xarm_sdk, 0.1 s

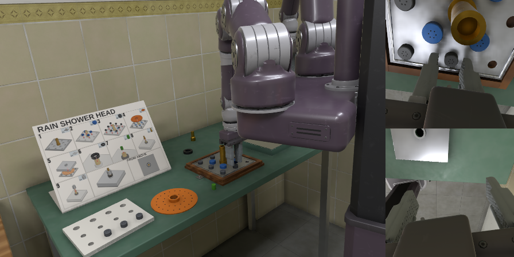R 263 -492 315, 0 0 -100, 0 -100 0, 94. L 323 -114 46, 0 1 -100, -25 -97 -1, 31. Base. Camera -211 756 510, 61 -73 -31, -79 -61 -10
right.set_servo_cartesian([263.2, -491.9, 315.0, -179.8, -0.3, 0.0])
right.set_gripper_position(850)
left.set_servo_cartesian([322.6, -114.3, 46.2, -179.6, 0.1, -14.2])
left.set_gripper_position(278)
base.move(0.0, 0.0, 0.0)

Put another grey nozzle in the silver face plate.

right.set_servo_cartesian([262.7, -491.2, 315.4, -179.8, -0.4, 0.0])
left.set_servo_cartesian([330.0, -78.6, 58.0, -179.6, 0.2, -14.2])
left.set_gripper_position(371)
base.move(0.2, 0.0, 0.0)
